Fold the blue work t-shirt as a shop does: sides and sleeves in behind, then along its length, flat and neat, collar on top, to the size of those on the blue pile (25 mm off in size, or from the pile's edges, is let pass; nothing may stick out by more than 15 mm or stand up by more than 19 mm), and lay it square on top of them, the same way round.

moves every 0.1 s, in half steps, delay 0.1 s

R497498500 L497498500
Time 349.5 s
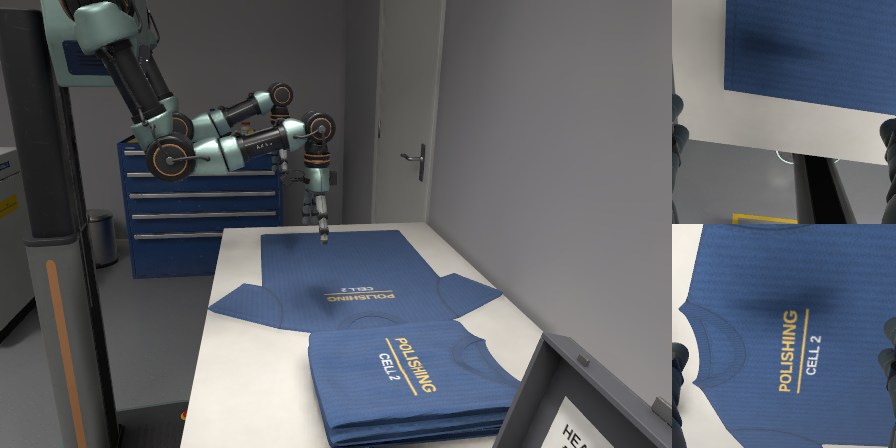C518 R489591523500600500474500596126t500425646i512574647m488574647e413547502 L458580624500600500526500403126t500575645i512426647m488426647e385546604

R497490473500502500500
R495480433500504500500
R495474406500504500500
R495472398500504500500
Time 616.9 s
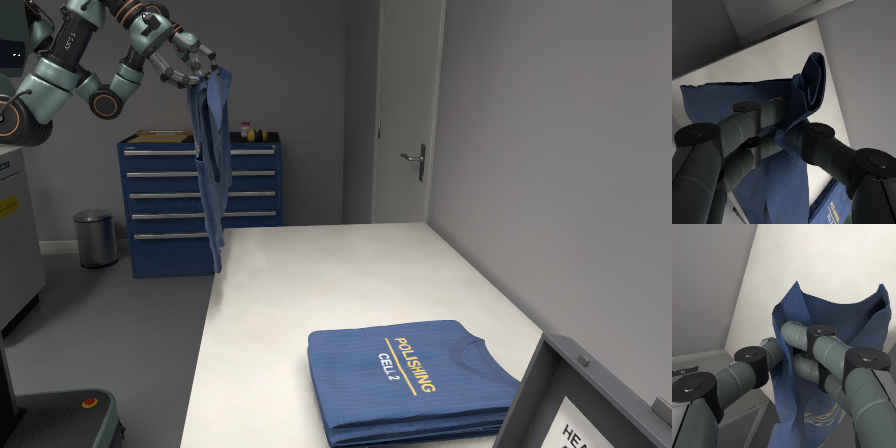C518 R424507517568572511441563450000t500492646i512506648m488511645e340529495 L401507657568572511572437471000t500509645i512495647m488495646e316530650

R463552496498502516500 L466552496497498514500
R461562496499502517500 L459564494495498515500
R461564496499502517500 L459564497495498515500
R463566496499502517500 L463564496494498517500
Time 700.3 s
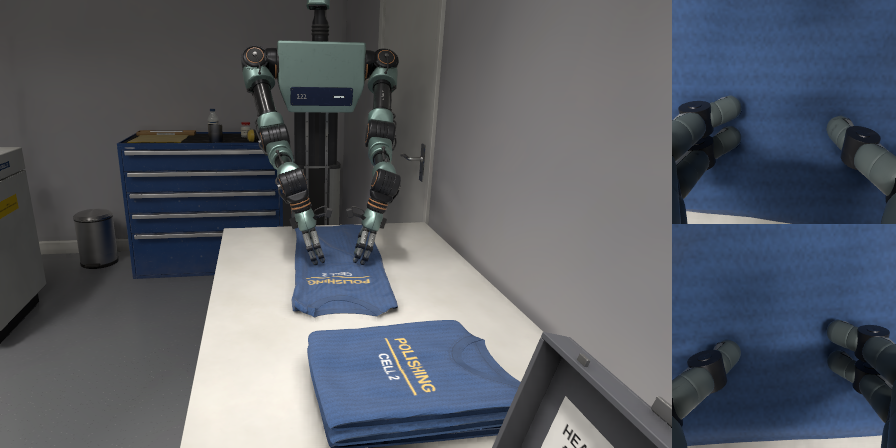C518 R488636592532595497506495400057t500462646i512535646m488537647e448561668 L519636593469595493495506600056t500537645i512465646m488463647e538556673

Rt500505500i500495500m500495500 Lt500495500i500505500m500505500
Rt500505500i500495500m500495500 Lt500495500i500505500m500505500
Rt500505500i500495500m500495500 Lt500495500i500505500m500505500
Rt500505500i500495500m500495500 Lt500495500i500505500m500505500
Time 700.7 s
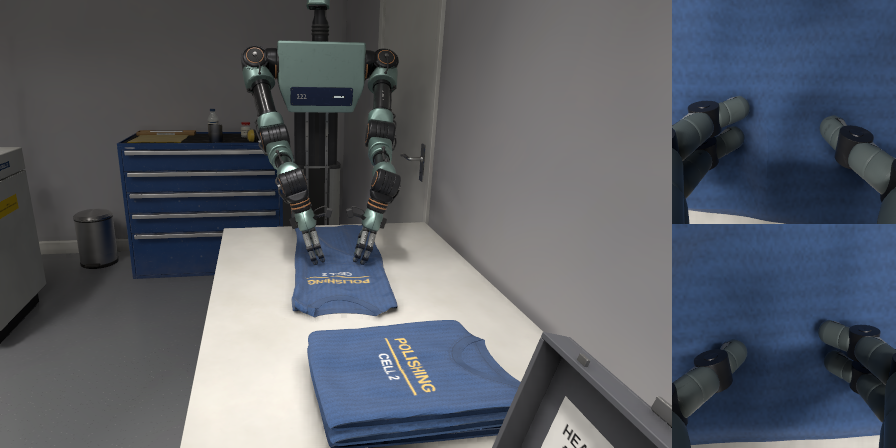C518 R488636592532595497506495400049t500466646i512530647m488535647e448561668 L519636593469595493495506600048t500533645i512470647m488465647e538556673

Rt500505500i500495500m500495500 Lt500495500i500505500m500501500
Rt500505500i500495500m500501500 Lt500495500i500505500
Rt500506500i500495500m500501500 Lt500495500i500505500
Rt500506500i500495500 L500504506t500495500i500505500
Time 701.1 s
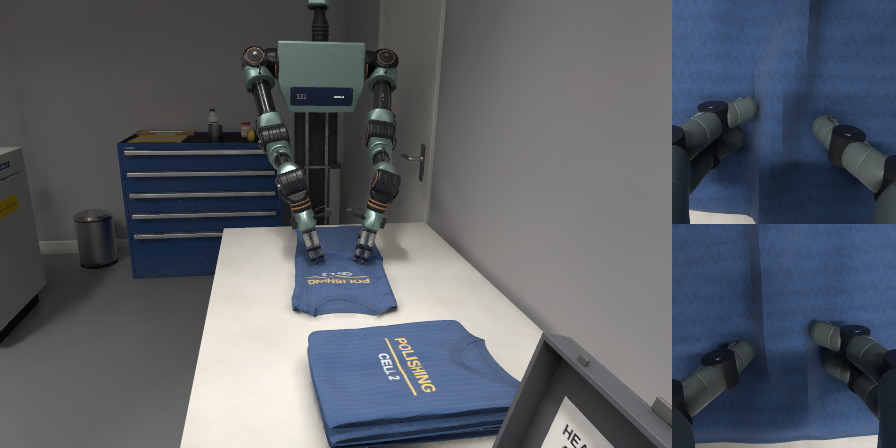C518 R488636592532595497506495400041t500471646i512524646m488534647e448561668 L519636593469595493495506600039t500527645i512476646m488466646e538556673

Rt500506500i500495500 Lt500495500i500505500
Rt500506500i500495500 Lt500495500i500505500
Rt500506500i500495500 Lt500495500i500505500
Rt500506500i500495500 Lt500495500i500505500
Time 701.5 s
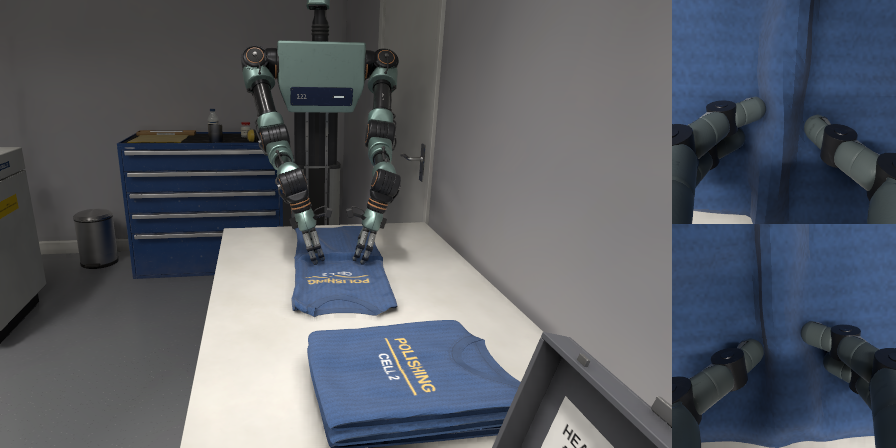C518 R488636592532595497506495400030t500479646i512518647m488535646e448561668 L519636593469595493495506600031t500521645i512481647m488466646e538556673

Rt500506500i500495500 Lt500495500i500506500
Rt500506500i500495500 Lt500495500i500506500
Rt500506500i500495500 Lt500495500i500506499
Rt500506500i500494500 Lt500495500i500507499
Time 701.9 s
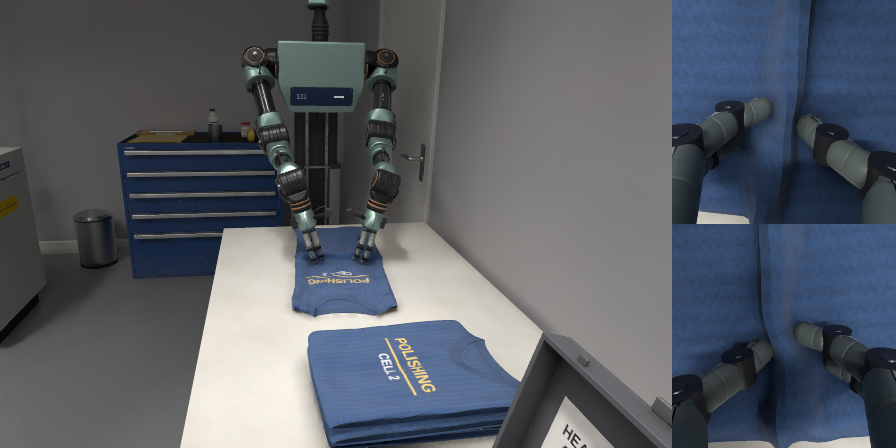C518 R488636592532595497506495400022t500485646i512514647m488535646e448561668 L519636593469595492495506600023t500516646i512486647m488466646e538556673

Rt500506499i500494499 Lt500495500i500507499
Rt500506499i500493499 Lt500495500
Rt500506499i500493499 Lt500494499i500506499
Lt500494499i500507499
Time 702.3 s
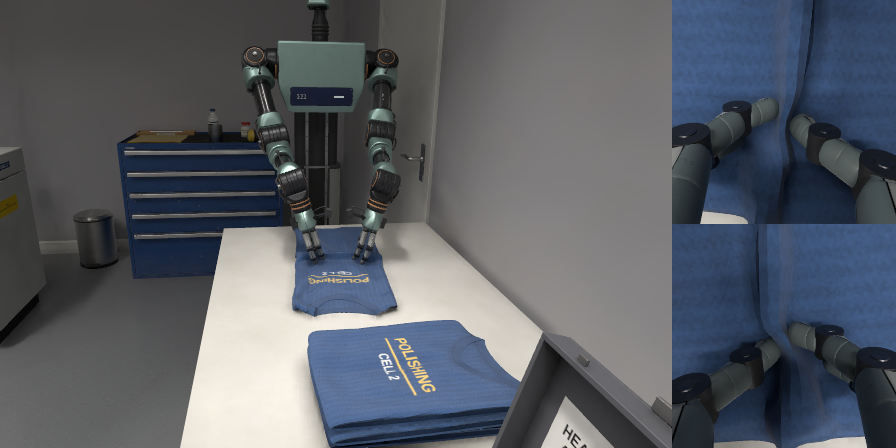C518 R488636592532595497506495400016t500489646i512510647m488535646e448561668 L519636593469595492495506600018t500512646i512489647m488466646e538556673

Rt500506499i500493499 Lt500494499
Rt500503499i500496498m500498500 Lt500495500i500505499
Rt500514493i500487494m500489498 Lt500495500i500502499
Rt500524486i500479489m500481496 Lt500497499i500505498m500501500
Rt500528483i500475487m500478495 Lt500486493i500515494m500511498
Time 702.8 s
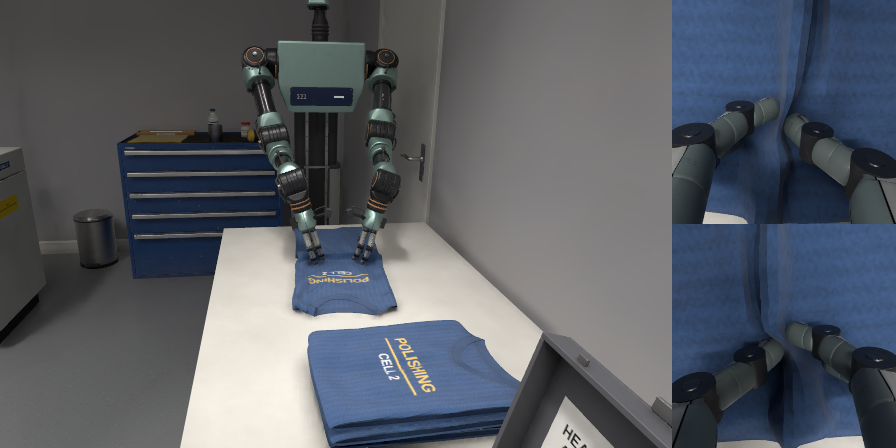C518 R488636592532595497506495400009t500493645i512508647m488530646e448561668 L519636593469595493495506600013t500508647i512489648m488466646e538556673

Lt500477486i500523489m500520496
Ri500474487m500486496 Lt500473482i500526486m500523494
Rt500525484 Li500527486
R498504504i500473486m500487496 Lt500475484m500514496
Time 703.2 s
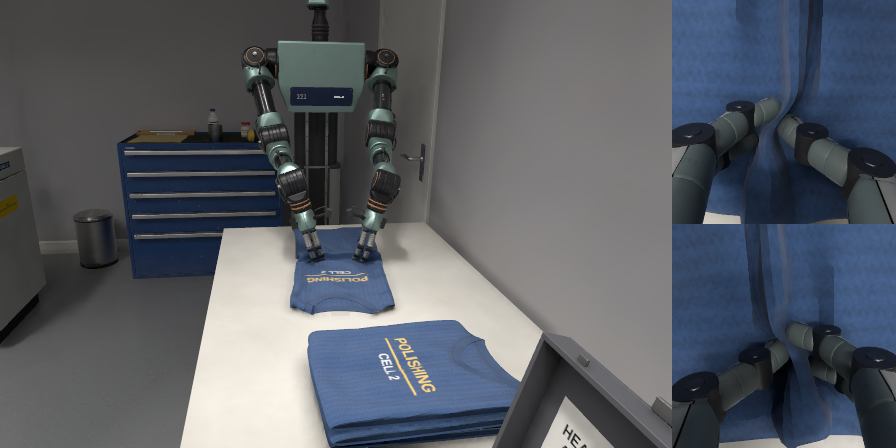C518 R488636592532595497506495400003t500495644i512509648m488522644e448561668 L519636593469595493495506600003t500504644i512491648m488477644e538556673

hold
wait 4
R498500504 L501500507
R498498504 L501498507
hold
